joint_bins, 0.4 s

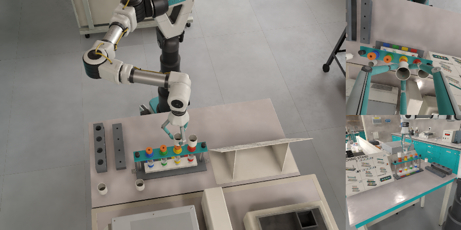R joints 97 49 -94 101 92 -89 -3, 606 -256 272, 4 -1 -100, 57 82 1, 34, tips 0 -23 198, 19 12 199, -22 12 199. Torso joints 491. Base. Camera 1296 -630 1624, -50 25 -83, 44 90 1

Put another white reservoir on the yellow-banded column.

125 128 127 129 125 131 129 28 128 128 128 128 128 128 128 128 128 128 128 128 128
